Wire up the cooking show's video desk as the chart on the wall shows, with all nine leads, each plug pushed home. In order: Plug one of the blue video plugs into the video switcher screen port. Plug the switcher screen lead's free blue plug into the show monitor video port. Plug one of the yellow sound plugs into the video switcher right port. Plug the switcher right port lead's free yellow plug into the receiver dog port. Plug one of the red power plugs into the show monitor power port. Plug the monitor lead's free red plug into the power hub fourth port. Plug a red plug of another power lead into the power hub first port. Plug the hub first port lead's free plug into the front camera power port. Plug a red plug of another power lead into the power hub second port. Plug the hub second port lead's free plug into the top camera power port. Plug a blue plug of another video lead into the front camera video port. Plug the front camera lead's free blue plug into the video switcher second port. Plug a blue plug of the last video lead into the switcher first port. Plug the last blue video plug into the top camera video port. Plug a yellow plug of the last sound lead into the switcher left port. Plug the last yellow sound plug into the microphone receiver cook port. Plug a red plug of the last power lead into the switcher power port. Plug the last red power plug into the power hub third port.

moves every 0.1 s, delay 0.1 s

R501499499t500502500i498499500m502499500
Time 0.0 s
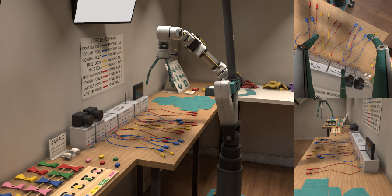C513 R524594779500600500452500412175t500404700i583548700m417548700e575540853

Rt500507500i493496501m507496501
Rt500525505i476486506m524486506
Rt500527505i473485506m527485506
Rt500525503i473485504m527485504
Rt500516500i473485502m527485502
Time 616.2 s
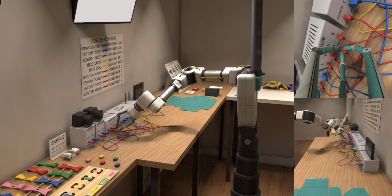C513 R457668793441573535563568463011t500485699i510503697m490503697e570589821

R530486476499500498500
R531490474
R530492473499500498500
R531494471499500498500
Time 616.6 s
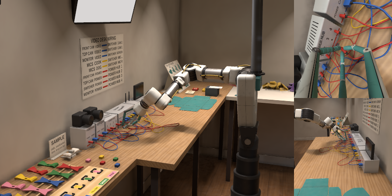C513 R467663786442574534564567462011t500485699i510503697m490503697e571584824

R531495471499500497500
R531497471499500497500
R531498472499500497500
R531499473498500497500
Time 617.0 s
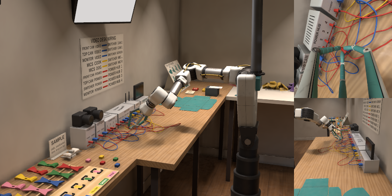C513 R477662777444576533566565462011t500485699i510503697m490503697e571583823

R532500474498500497500
R533500474498500497500
R533501474499500497500e497499496
R533501475499500497500e496499494
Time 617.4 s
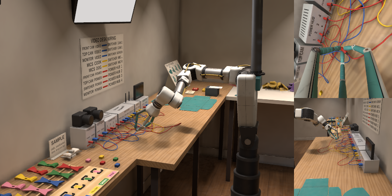C513 R487662768446578531568562460011t500485699i510503697m490503697e571584823

R533502476499501497500e497500496
R534503477498501497500e497503495
R534504476498500496500
R532506478498500496500
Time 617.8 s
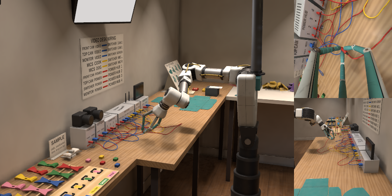C513 R498663761449580530569559459011t500485699i510503697m490503697e569584821

R525509483498500496500
R515511491498500496500
R505510498
R497506503
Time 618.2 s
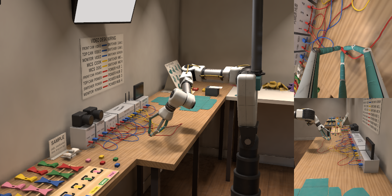C513 R507666755452583528572555458011t500485699i510503697m490503697e568586820

R496503503
hold
hold
hold
